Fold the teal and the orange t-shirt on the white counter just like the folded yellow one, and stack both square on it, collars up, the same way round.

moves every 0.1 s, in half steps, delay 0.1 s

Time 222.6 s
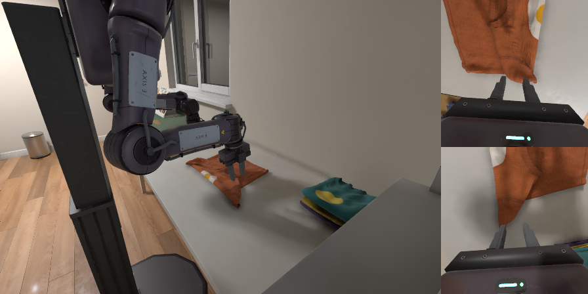C523 R515602415512599508583486555036e457539339 L472602486512599508417515446036e384538472

R507510537495500509500 L540508500495500509500
R508512539495500509500 L540512498495500509500
R506516540495500509500 L540516498495500509500
R508520539495500507500 L542520500495500509500
R507522537495500507500 L538522503495500507500
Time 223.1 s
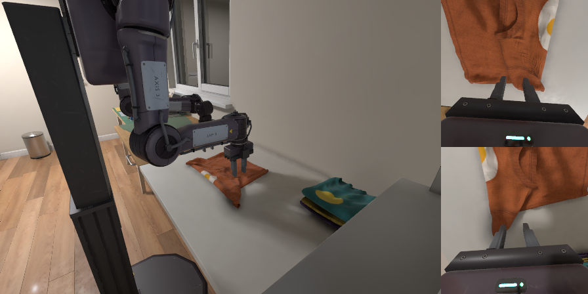C523 R518605426504600502583496555036e462542354 L484605486504600503416505445036e402541468

R504514522 L522514502
hold
hold
R496498496 L496496496500500500500
hold
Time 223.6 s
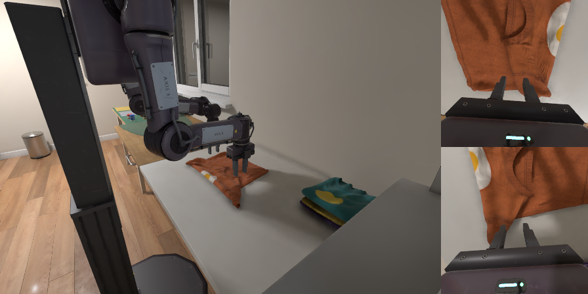C523 R519608431501600500583500555036e467542360 L489609486501600500416501445036e409540471

hold
hold
hold
R498514498500500502500 L500514498
R496528500 L500530498500500502500
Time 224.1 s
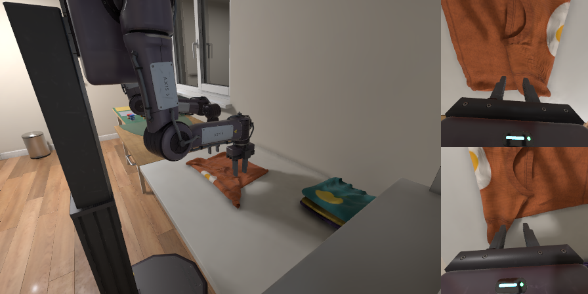C523 R519609431501600500583500555036e467542360 L489608486500600500416500445036e410540471

R496534502498500502500 L500534502
R496534502498500502500 L502532502498498502500
R496534500498500502500 L500534500498498502500
R496532500 L500534500
R498532500500500502500 L500532500500500502500
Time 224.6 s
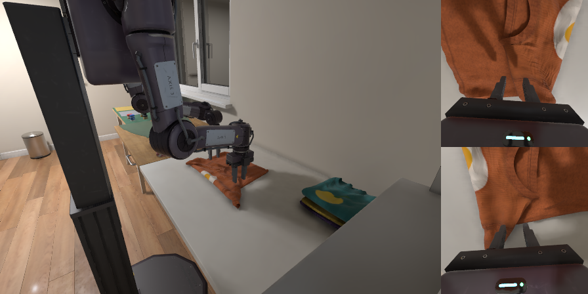C523 R518618432498600499583502555036e470542361 L490618487498600499417498444036e411538476

R496530498 L500530500498500502500
R496518500500500502500 L502518500
hold
hold
hold
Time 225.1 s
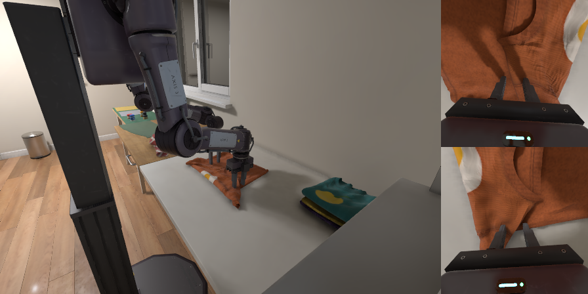C523 R518624432496600498583504555036e473541362 L491624487497600498417496445036e414537478

hold
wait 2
L498500498
R500500498
L498502498
hold
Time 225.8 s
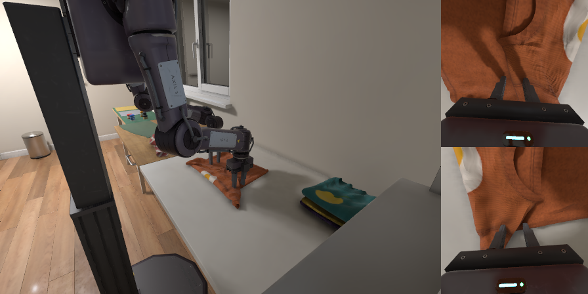C523 R518624432496600498583504555036e473541362 L490624487497600498417496445036e413537478

L498500500
R498500498 L498500500
L500502498
L500502498
hold
hold
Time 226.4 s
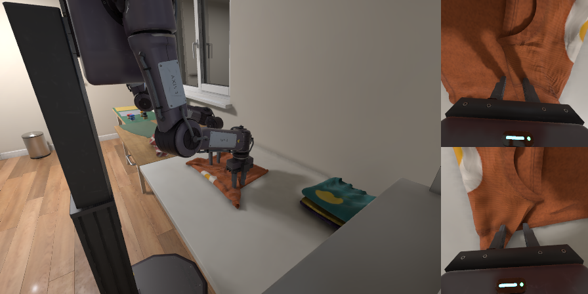C523 R518624432496600498583504555036e473541362 L490625487497600498417496445036e414537478

R498500498500500500497 L498500498500500500497
hold
R498498498 L496500498
R496498496 L496500496
R496498496500500498497 L496500496
L496500496500500500497
R498500498500500500497
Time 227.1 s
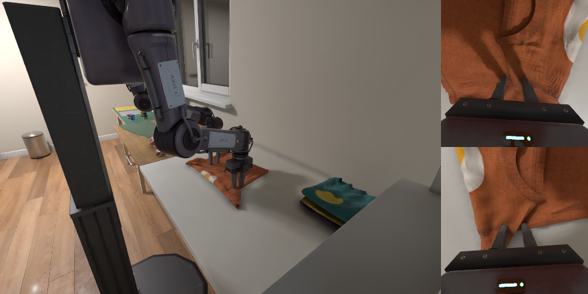C523 R517624431497600498583504555030e473541362 L490626487497600498417496445030e413537478

R496500498 L496500498500500500497
R496500498500500500497 L496500496
R496502496 L496500496500500500497
R498502496500500500497
R496502498 L496500498500500500497
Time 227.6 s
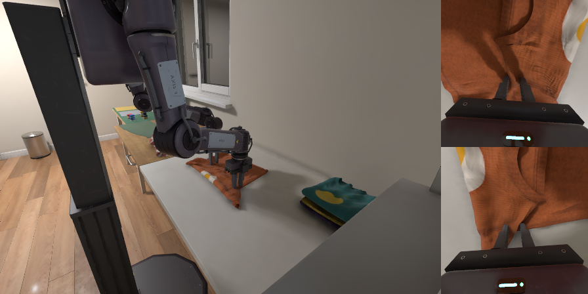C523 R517625431497600498583504555021e472541361 L489626486497600498417496445025e413537478

R496502498500500500497 L494500497
L496500496500500500497
R498502496500500500497 L496502496
R496500496 L496502498500500500497
R496500496500500500497 L496502498
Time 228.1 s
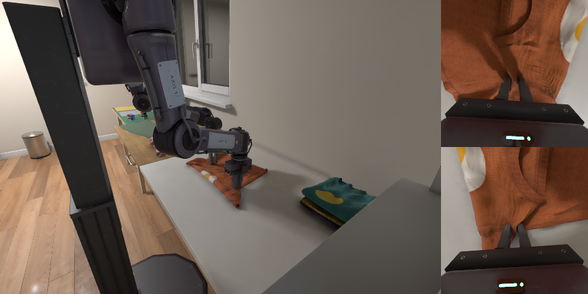C523 R516625431497600498583504555015e472541361 L489626486497600498417496445016e412537478

L496502498502500500497
R498502498500500500497 L496502496
R496502496 L496500498500498500497
R496502496500500500497 L494500499
R496502496 L496502496500500500497
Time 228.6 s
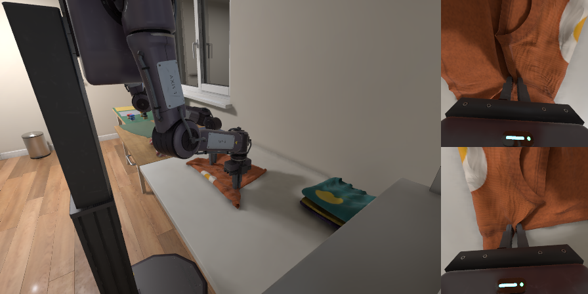C523 R516625430496600498583504555004e472541361 L488625485497600498417496444011e412537477

R496502496 L496500498
R496502496 L496500498
R496502496 L496500498500500500497
L496500498
hold
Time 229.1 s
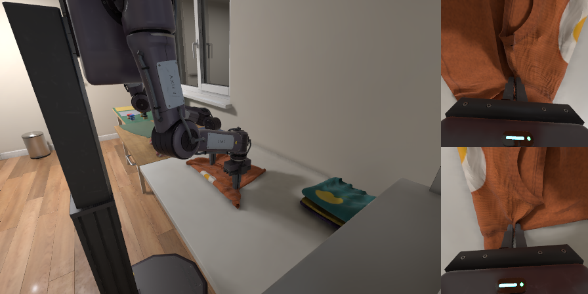C523 R515625430497600498583504555004e472541360 L488625485497600498417496444004e411538477

R496502496
hold
L498500498500500500508
R498500498500500500497 L498500498500500500505
R496494496502500498500 L496492498502500498500
R494484497504500496500 L494482497504500496500
R496478496503500494505 L494474497503500494500
R495476494503500494505 L496470496503500494500
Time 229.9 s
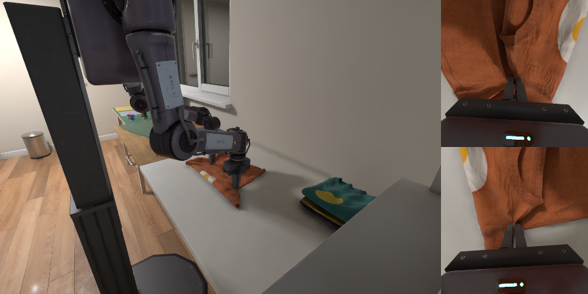C523 R515624430498600499583502555003e470542358 L487624485498600499417498444004e408538477

R496476496505500493500 L496472496505500493500
R498476498505500493500 L496474496505500493500
R498476496503500494500 L496474496503500494500
R496476496503500494500 L496474496503500494500
R496484498 L496484496
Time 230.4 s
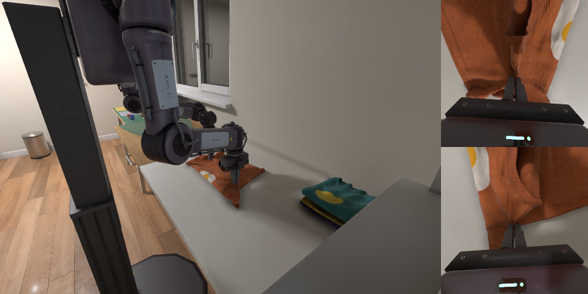C523 R514617429504600503583495555003e468541352 L486616484505600503417506444004e402539477

L498492498
hold
hold
hold
hold
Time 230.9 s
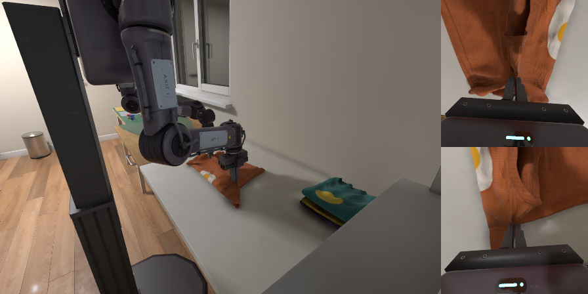C523 R514616429506600504583493555003e468541351 L486614484506600504417507445004e400539476

hold
hold
L504512504498500504500
L511526507497502506500
L515530509495502507500
L513528507497500506500
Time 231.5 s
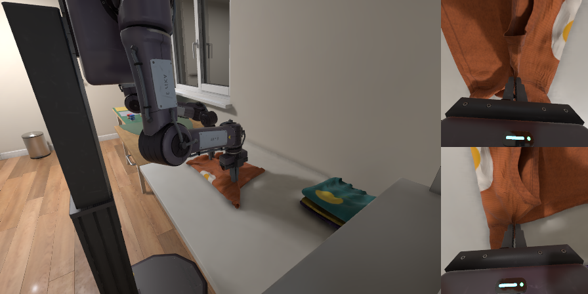C523 R514616429506600504583493555003e468541351 L487618485503600502417503445004e404538477

L506516503498500504500
hold
hold
hold
hold
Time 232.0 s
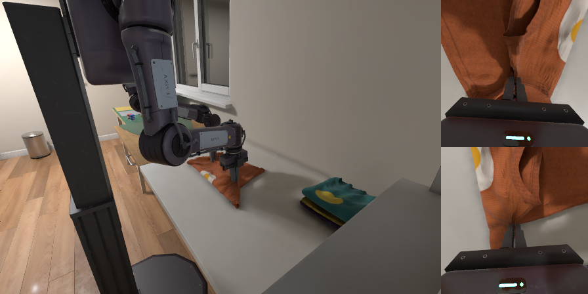C523 R514616429506600504583493555003e468541351 L489621486500600500416500445004e409538478

L500498498500500500532
hold
hold
hold
hold
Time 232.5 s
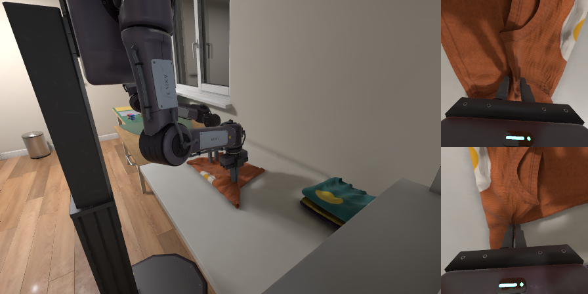C523 R514616429506600504583493555003e468541351 L489621486500600500416500445031e409538478

hold
hold
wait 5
R493492495502500496500 L498488500
R489486491503500494500 L498478500
R485484489505500493500 L496474498
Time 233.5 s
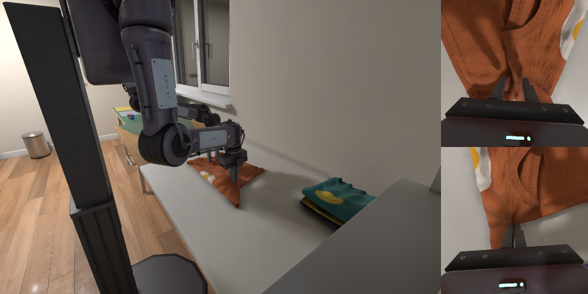C523 R513615428508600504583491555003e468541349 L489619486500600500416500445036e408538477

R485484489506500495500 L496476498
R487482491504500496500 L496476498
R487484491503500494500 L498474500
R487484491503500494500 L498474500
R487484491504500496500 L498476498498498500500
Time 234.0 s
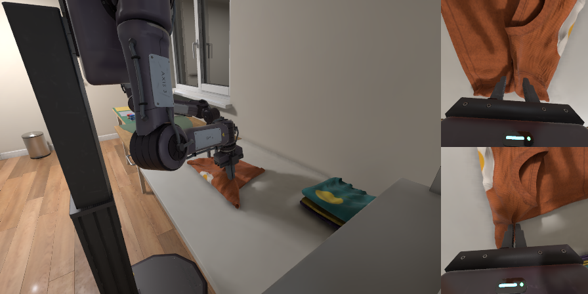C523 R510610426513599509582484555003e468539341 L488613486500600500416501445036e408539474

R491490495 L496486498
R496496498
hold
hold
hold
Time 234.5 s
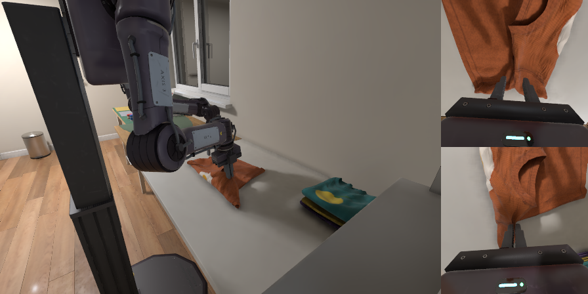C523 R508609425514599510582483554003e468538338 L488610486500600500417500444036e408539472

hold
L510500481
L521504464502502500500
L525508460
L521510466
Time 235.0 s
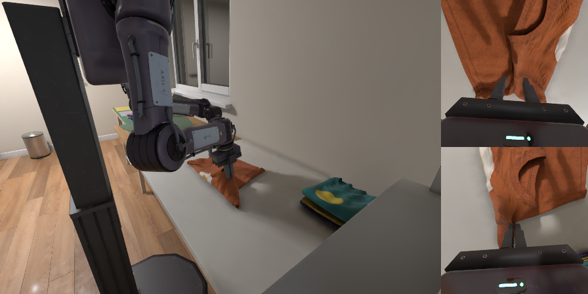C523 R508609425514599510582483554003e468538338 L491611481500600500416500445036e410539472

L516512474
L508516481
L503524490
L501530494
L500538496
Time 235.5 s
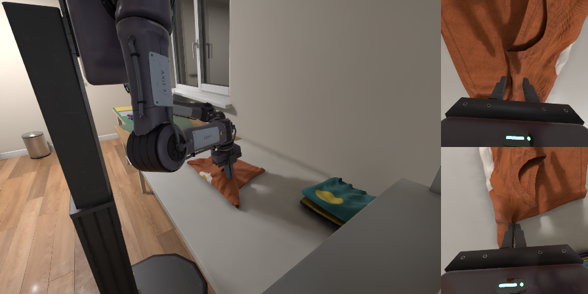C523 R508609425514599510582483554003e468538338 L495617476500600500417500445036e413539473

L500540496
L500524498
L498506498
hold
hold
